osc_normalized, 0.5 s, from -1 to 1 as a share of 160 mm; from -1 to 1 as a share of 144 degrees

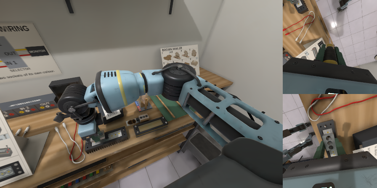R 453 75 77, -1 0 -100, 100 -2 -1, 33. L 348 319 260, 1 0 -100, -82 57 -1, 29. Base. Head -21 39. Camera 193 -30 473, 72 -28 -63, -36 -93 0

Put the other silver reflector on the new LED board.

[-0.011, 0.031, -0.089, -0.002, 0.001, 0.003, 0.98, 0.000, 0.000, 0.000, 0.000, 0.000, 0.000, 1.00, 0.000, 0.000, 0.000, 0.000, 0.000]
